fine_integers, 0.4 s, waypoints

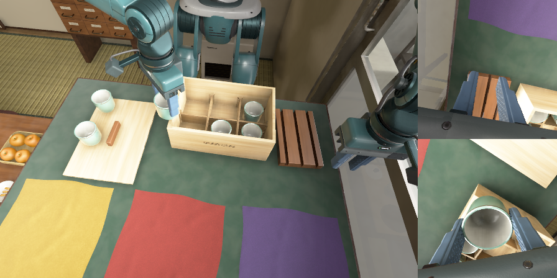R 482 -82 920, 0 -1 -100, -73 -69 1, 59. L 593 324 923, 0 0 -100, 0 -100 0, 26. Base. Camera 828 56 1342, -52 -5 -85, -12 99 2
48152,-8225,92022,28749,-12422,106,5863,59313,32375,92271,31409,-48,61,2605,0,0,0

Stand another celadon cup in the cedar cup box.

45813,-3318,89646,28773,-12424,79,4865,59312,32379,92279,31405,-47,66,2605,15,6,0
